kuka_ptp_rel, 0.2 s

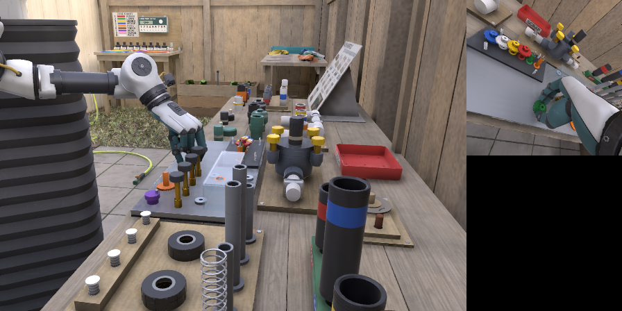R joints -16 17 102 -14 -61 56, 344 -385 32, 0 0 -100, 73 -69 1, 22, tips 15 28 124, 24 66 125, 7 64 125, -10 40 66, -22 39 60. Torso joints 450. Base. Camera 127 -1180 326, 36 87 -33, 92 -39 0

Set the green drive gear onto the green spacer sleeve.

GRIP(13.2)
SET_thumb({thumb_x -0.1, thumb_y 5.2, thumb_z 0.0})
SET_index({index_x 0.1, index_y -4.1, index_z 0.4})
SET_middle({middle_x 0.0, middle_y -4.4, middle_z 0.7})
